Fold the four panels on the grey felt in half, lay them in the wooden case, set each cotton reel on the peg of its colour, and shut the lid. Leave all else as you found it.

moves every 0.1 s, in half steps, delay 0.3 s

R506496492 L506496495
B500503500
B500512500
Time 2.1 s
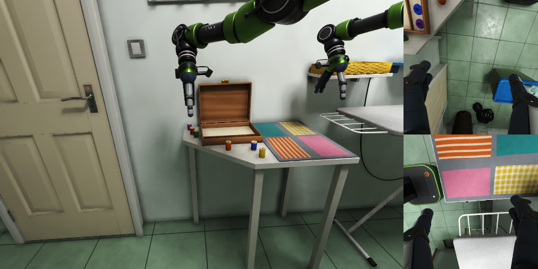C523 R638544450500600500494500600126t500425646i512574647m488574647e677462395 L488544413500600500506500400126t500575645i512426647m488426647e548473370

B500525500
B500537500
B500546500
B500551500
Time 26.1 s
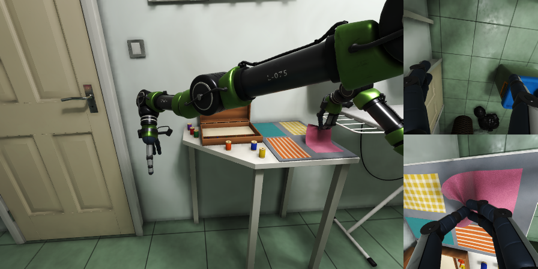C523 R638583450499597525507525403000t500490644i512501645m488501645e667577350 L449597411500600500506500400126t500575645i512426647m488426647e508524368

R505512464530502502500
R503514466530500502500
R503516468530500502500
R504518470530500502500
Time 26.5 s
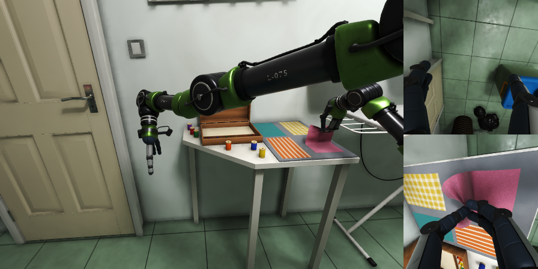C523 R638585445498593538506538408000t500490644i512501645m488501645e670581340 L449597411500600500506500400126t500575645i512426647m488426647e508524368

R504520472530500502500
R504522474530500502500
R504524476530500502500
R504524476528500502500
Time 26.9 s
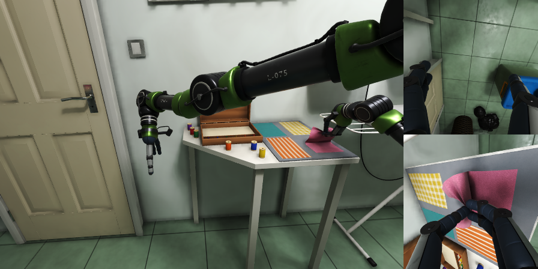C523 R638587440497585553505553415000t500490644i512501645m488501645e674585327 L449597411500600500506500400126t500575645i512426647m488426647e508524368

R503522482524500502500
R502516486518500501500
R501510492
hold
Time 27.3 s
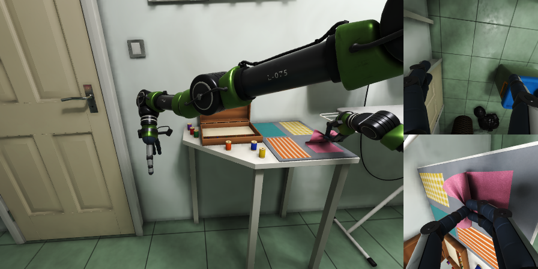C523 R639591438496576564504564424000t500490644i512501645m488501645e680586315 L449597411500600500506500400126t500575645i512426647m488426647e508524368

hold
hold
hold
R502494500498500500500
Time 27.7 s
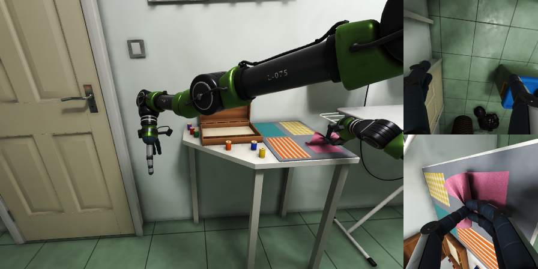C523 R639593436496571570504570429000t500490644i512501645m488501645e682586311 L449597411500600500506500400126t500575645i512426647m488426647e508524368

R501490504492500501500
R501484508486500500500
R500478514480500499500
R501476518472498498500
R500472524468498499500
R500474528464498499500
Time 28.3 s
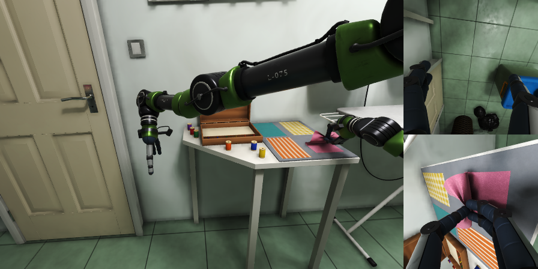C523 R639592437496573568504568427000t500490644i512501645m488501645e681586313 L449597411500600500506500400126t500575645i512426647m488426647e508524368

R497474532462500498500
R499476536462500498500
R498478540462500498500
R499482544462500498500
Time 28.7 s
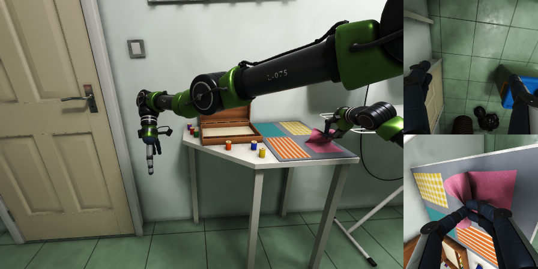C523 R639589440497582557505557418000t500490644i512501645m488501645e676586323 L449597411500600500506500400126t500575645i512426647m488426647e508524368

R499484548462500496500
R498494554464500497500
R497504558464500497500
R499520559468500499500
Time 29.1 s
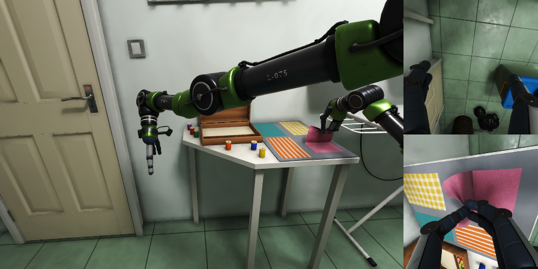C523 R638585446498593536506536407000t500490644i512501645m488501645e670581340 L449597411500600500506500400126t500575645i512426647m488426647e508524368

R500530557470500500500
R500542553474500500500
R499548546478500499500
R499550534484500500500
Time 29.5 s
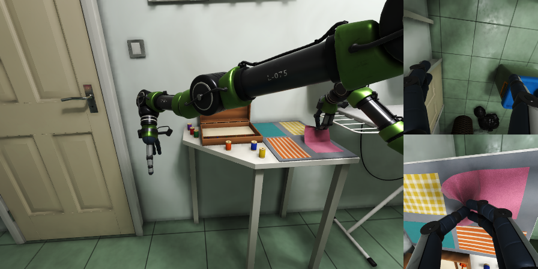C523 R637586454499598518506518402000t500490644i512501645m488501645e665574357 L449597411500600500506500400126t500575645i512426647m488426647e508524368

R501548520
R501540508
R502530502
R502518498
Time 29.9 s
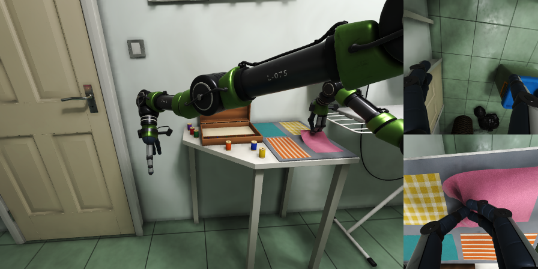C523 R637592462500600503506503400000t500490644i512501645m488501645e664567366 L449597411500600500506500400126t500575645i512426647m488426647e508524368

hold
hold
R500500498
hold
